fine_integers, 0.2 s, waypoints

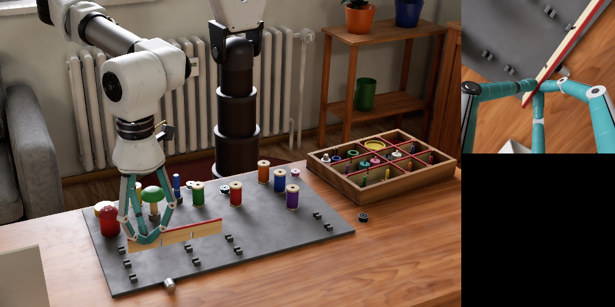R 606 -547 933, 0 0 -100, 100 -1 0, 0, tips 0 -7 197, 2 4 198, -5 4 197. Base. Camera 1405 -830 1534, -77 44 -46, 50 87 -1
60607,-54712,93333,22317,22110,66,0,0,-671,19736,169,403,19839,-511,359,19720,0,0,0

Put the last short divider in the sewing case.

60151,-44016,94349,18845,25246,278,5008,0,2229,18364,-3325,-1874,17480,2913,-1719,17713,13,32,-2
